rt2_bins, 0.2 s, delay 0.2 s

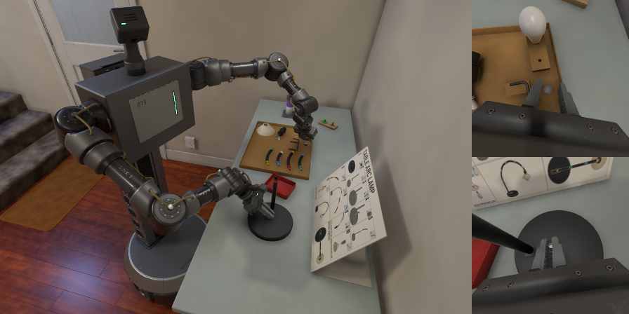R 571 101 42, 65 27 -71, 38 -92 1, 9. L 472 672 45, 2 54 -84, 100 -5 0, 31. Base. Camera 857 -533 863, -46 64 -62, 81 59 0

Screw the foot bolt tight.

0 128 128 128 128 127 128 216 128 128 128 128 128 128 182 128 128 128
